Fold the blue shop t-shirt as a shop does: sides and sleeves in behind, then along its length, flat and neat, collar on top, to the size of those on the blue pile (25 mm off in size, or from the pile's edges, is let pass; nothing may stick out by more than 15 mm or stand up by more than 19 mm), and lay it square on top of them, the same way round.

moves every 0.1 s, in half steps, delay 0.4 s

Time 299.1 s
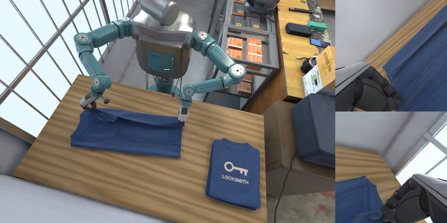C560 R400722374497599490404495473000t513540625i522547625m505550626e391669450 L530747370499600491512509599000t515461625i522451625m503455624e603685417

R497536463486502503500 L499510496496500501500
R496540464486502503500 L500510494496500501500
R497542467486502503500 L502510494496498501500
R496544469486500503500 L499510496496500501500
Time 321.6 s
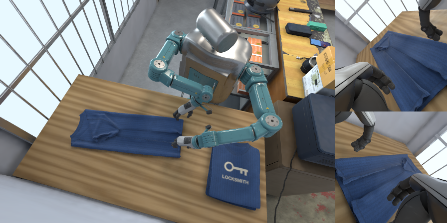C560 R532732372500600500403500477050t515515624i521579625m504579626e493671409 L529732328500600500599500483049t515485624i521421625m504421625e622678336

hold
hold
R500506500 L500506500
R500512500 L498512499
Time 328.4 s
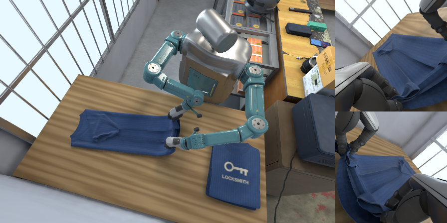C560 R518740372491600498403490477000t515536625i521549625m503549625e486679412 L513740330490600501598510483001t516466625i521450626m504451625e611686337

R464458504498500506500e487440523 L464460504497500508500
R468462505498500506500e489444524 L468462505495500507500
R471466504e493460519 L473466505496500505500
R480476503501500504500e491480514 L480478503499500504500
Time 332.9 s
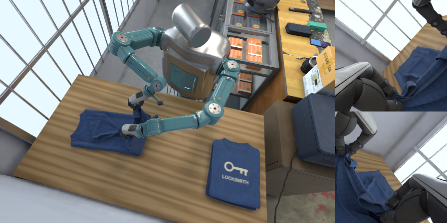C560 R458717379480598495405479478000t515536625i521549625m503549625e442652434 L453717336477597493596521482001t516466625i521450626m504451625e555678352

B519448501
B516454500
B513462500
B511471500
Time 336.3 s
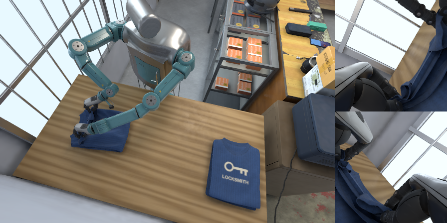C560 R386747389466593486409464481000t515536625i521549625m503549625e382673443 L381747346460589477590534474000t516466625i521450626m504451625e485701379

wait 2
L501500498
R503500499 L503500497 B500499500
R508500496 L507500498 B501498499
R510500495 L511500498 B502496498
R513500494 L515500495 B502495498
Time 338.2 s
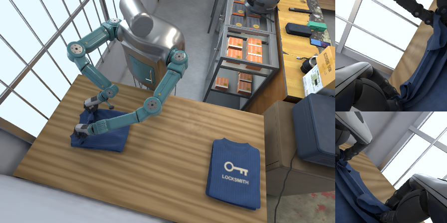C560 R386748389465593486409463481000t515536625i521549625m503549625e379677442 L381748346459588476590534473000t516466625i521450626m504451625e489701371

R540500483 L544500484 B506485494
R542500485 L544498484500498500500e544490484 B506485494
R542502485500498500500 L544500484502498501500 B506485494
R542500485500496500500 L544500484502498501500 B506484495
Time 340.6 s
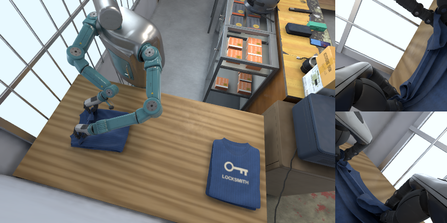C560 R386748388465593486409463481000t515536625i521549625m503549625e375685444 L381748346459588476590534473000t516466625i521450626m504451625e489698368

hold
hold
hold
R500500500501500498500 L500500500501500498500
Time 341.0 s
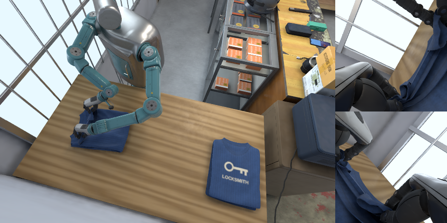C560 R386748388465593486409463481000t515536625i521549625m503549625e375685444 L381748346459588476590534473000t516466625i521450626m504451625e489698368

R498500499502500494500e488508504 L498500499500498494500
R496500501502500488500e476512506 L496500501500498489500
R496502501504498484500 L495502502502498484500
R496502501505498481500e467514509 L493502502503496480500
R494502500504498478500e461522513 L494502500503494475500
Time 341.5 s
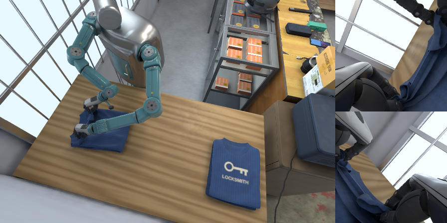C560 R386748388466593486409464481000t515536625i521549625m503549625e375685444 L381748346460588476590534473000t516466625i521450626m504451625e489698368

R492504499505498474500e458526517 L492502499501494473500
R492502499506498472500e459524519 L491502501503494469500
R492504499507498469500e461518520 L491504501503494467500
R491504501507498469500 L490502498502492467500t505458478
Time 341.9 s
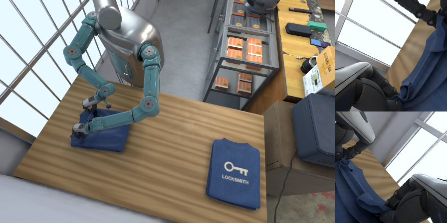C560 R385748388476596488406474479000t515536625i521549625m503549625e369687446 L380749346470593476594524476000t516466625i521450626m504451625e484693367

R489504500507498469500 L490504498502492467500
R492506499508498467500 L491504501502494465500
R492506499507498469500e469500516 L491504501503494467500i496528484
R492504499507498470500e471498515 L491504501503494469500
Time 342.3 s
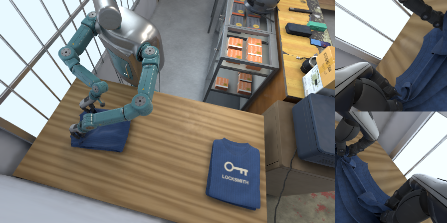C560 R385749388497600493403495477000t515536625i521549625m503549625e361692450 L379749346493597477598503480000t516466625i521450625m504451625e474688367

R492504499508498473500 L492504499502494471500
R492504499507498475500 L492504499501494473500
R494504500504498478500 L494504500500496477500
R496502501502500482500 L496504501501496481500t505457478
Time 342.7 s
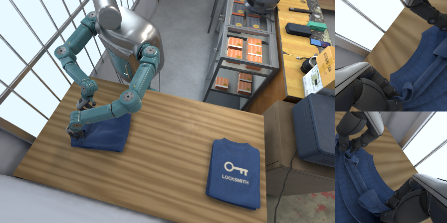C560 R384750389521598498405520476000t515536625i521549625m503549625e353693454 L378750346518596480597479485000t516466625i521450625m504452625e460685369

R497502501502500488500t506541478 L496504501500496487500
R498502499503500492500 L497502501501498492500
hold
hold
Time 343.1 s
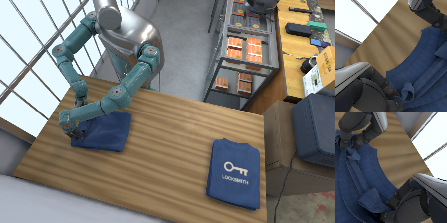C560 R383751389538592503411538476000t515537625i521549625m503549625e349695456 L378751346538591482591460488000t516466625i521451625m504452625e446684375

hold
hold
hold
hold
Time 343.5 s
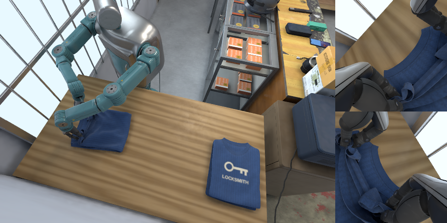C560 R382751389544589504413544477000t515537625i521549625m503549625e348696457 L377751347544588483588454490000t516466625i522451625m504452625e440685379

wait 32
R497500501499500504500t505535482i497478488m502491494 L498500499501500503500t504464483i497522488m501508494
R496498501498500506500t502513494i499498497m501506499 L496498501502500507500t501485494i499499499m500493499
R496496501499500508500t500489499i500519500m500516500 L496498501501500509500t499509499i500482501m499478500
R496496501499500508500t500480500i500524500m498520500 L496496501501502509500t499517500i500478501m499481501
R496498501497500508500t500476501i500525499m499519500 L496496501502502507500t499521500i500477498m499481500
R495498502497500508500t500487501i500512500m499512500 L494496500502500507500t500511500i500487499m500490500
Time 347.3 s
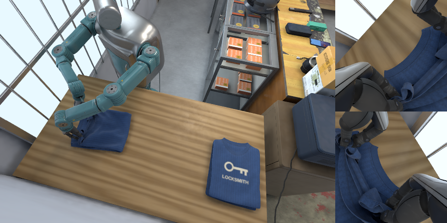C560 R382751389543590504412542477000t515537624i521550625m506550625e348696457 L377751347543589484589455489000t516466625i521450625m505451625e441685379

R495498502499500508500t500497500i500503500 L494498500502500507500t500503500i500496499
R496496501499500508500m500502500 L496498501504502508500
R496496501499500508500t500501500i500498500 L496498501503502510500
R496498501497502508500i500499500 L496498501501500509500
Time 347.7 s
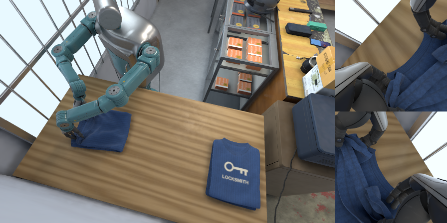C560 R381751389538593502410537476040t515519624i521575625m504572625e348695457 L376750347537591484591461488039t515481624i521426625m504428625e444685377

R496498501497502508500 L496498501502500507500
R495498502499500508500 L496498501502500507500
R495498502499500508500 L496498501504500508500
R496496501497500508500 L496498501504502508500
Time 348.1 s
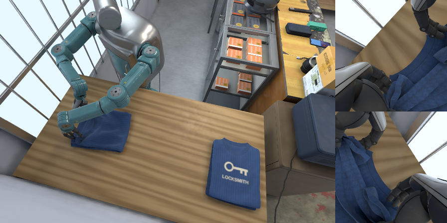C560 R380750389532595501408531476042t515518624i521575625m504576625e348694457 L374750347531594485593467487042t515482624i521425625m504425625e446685376

R496496501497500508500 L496498501501502509500
R496498501499500508500 L496496501501500509500
R496494501499500508500 L496494501502500507500
R494490500498500506500 L493490502502500505500
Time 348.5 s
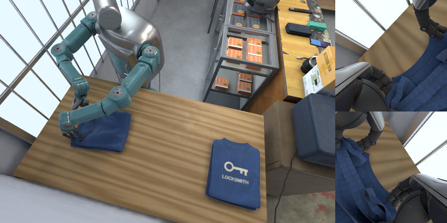C560 R378750389526596500406526476042t515518624i521575625m504576625e349693456 L373750347526596487595472486042t515482624i521425625m504425625e448686375

R490482498497500508500 L489482500502500507500e501488498
R486474497498502510500 L485472499500502511500
R485466499497502514500 L485466499502502513500
R487462502497502514500e499470496 L488462498503500514500
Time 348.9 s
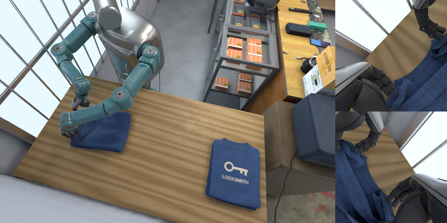C560 R377748389521598499405520476042t515518624i521575625m504576625e349692456 L372749347521597488596478485042t515482624i521425625m504425625e450686374

R494456504500504511500 L493458495502498513500
R501454509504506508500 L500454494500494511500
R510454512505506504500 L508454490500492506500
R514456514506508502500e511464493 L510454489499492504500
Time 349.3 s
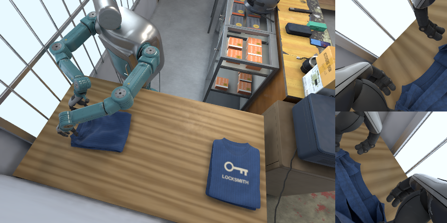C560 R374743389513599496403511477042t515518624i521575625m504576625e349689456 L369743347513599489598486485042t515482624i521425625m504425625e451684373

R518460515506508502500e514454492 L515460488499492504500
R519466513504506501500e513454494 L517466489501492504500
R514476509504504501500e510466497 L514476492501494503500
R508484507e507476498 L507482494499496502500
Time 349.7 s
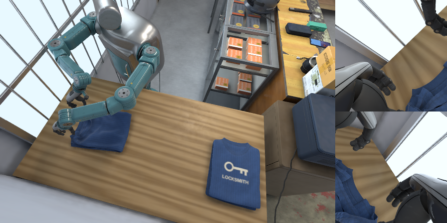C560 R375733391508600498402507481042t515518624i521575625m504576625e350683454 L369733345507599490599492489042t515482624i521425625m504425625e455681371

R505492504503502499500e504488499 L503492499
hold
R500500500500500500500
hold
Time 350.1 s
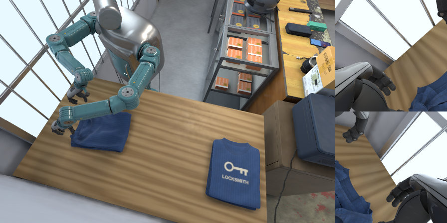C560 R378726394506600500401506485042t515518624i521575625m504576625e352674453 L372726344505599490600495494042t515482624i521425625m504425625e460677369

hold
L508502503501500498500
L518504509501502496500
L532506516500502494500
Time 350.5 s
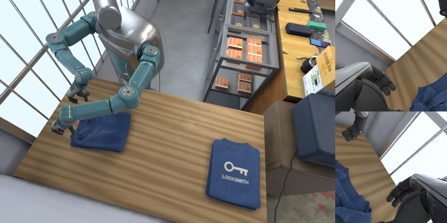C560 R378726394507600501401507486042t515518624i521575625m504576625e353672453 L372726343504599489600495494042t515482624i521425625m504425625e461676369

L544510525500504489500
L555514531500504487500e544488490
L562520533503504486500
L562524535504504484500
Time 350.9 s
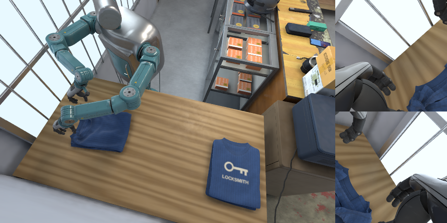C560 R378726394507600501401507486042t515518624i521575625m504576625e353672453 L375726345506599490600493493042t515482624i521425625m504425625e462676369

L558530534502506484500
L548538530502506484500
L537548526502506484500
L518554520502506484500
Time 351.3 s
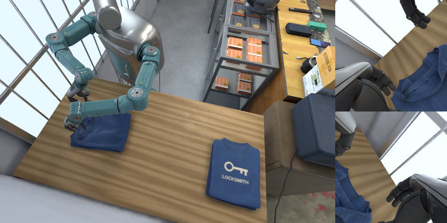C560 R378726394507600501401507486042t515518624i521575625m504576625e353672453 L387730351515598490598484491042t515482624i521425625m504425625e472675367

L506556513503504486500e480516501
L497554509502504490500e471516502
L490548503500504494500e473518503
L489536500501504496500e480516503
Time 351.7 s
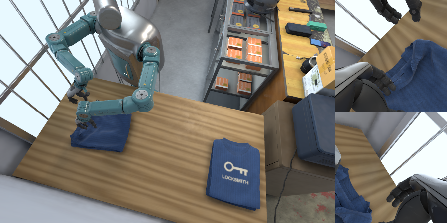C560 R378726394507600501401507486042t515518624i521575625m504576625e353672453 L397738357526596490595473486042t515482624i521425625m504425625e477676366

L493526502
L493512502
L494504500
L489500500
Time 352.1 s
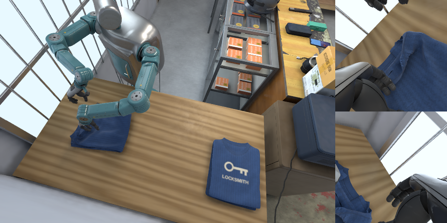C560 R378726394507600501401507486042t515518624i521575625m504576625e353672453 L396749359532594490593466483042t515482624i521425625m504425625e472680366

L484500503
L477502504
L475502504
L473500503
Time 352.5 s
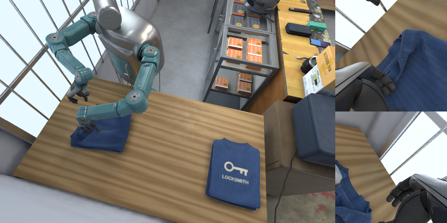C560 R378726394507600501401507486042t515518624i521575625m504576625e353673453 L395752359533594490592466482042t515482624i521425625m504425625e470682367

L470500502
L467500503
L468502505
L468502505
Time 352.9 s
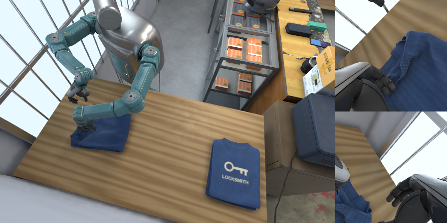C560 R378726394507600501401507486042t515518624i521575625m504576625e353673453 L390752360533594490592466482042t515482624i521425625m504425625e466683368

L469502504
L471502502
L475500504
L478500503
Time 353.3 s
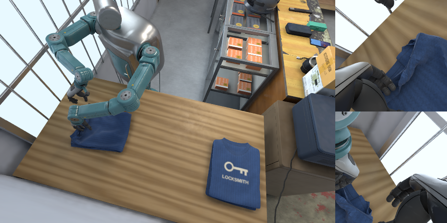C560 R378726394507600501401507486042t515518624i521575625m504576625e353673453 L383752361533594490592466482042t515482624i521425625m504425625e459684370

L480500503
L487500502
L491500501
L496494501
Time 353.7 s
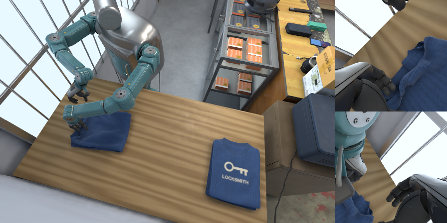C560 R378726394507600501401507486042t515518624i521575625m504576625e353673453 L377752361533594490592466482042t515482624i521425625m504425625e453685372

L496488501499500502500
L494476498498500506500e506482496
L492468497499498508500e508478495
L491460495500496511500
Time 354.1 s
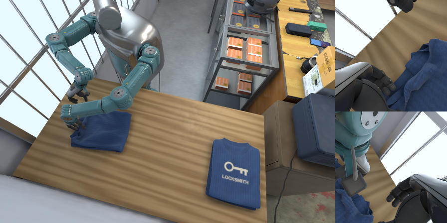C560 R378726394507600501401507486042t515518624i521575625m504576625e353673453 L375752362533594490592466482042t515482624i521425625m504425625e449685374

L491456490500496513500
L494454481499494515500
L497454473499494515500
L500456466499494515500
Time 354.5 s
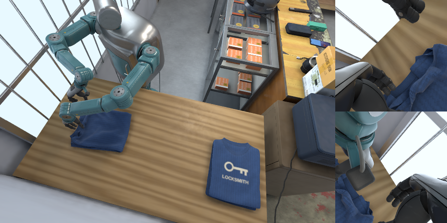C560 R378726394507600501401507486042t515518624i521575625m504576625e353673453 L373747361529595490594470483042t515482624i521425625m504425625e450682373

L501460462499494515500
L502464458499494515500
L505470457499494515500
L504474461498494512500
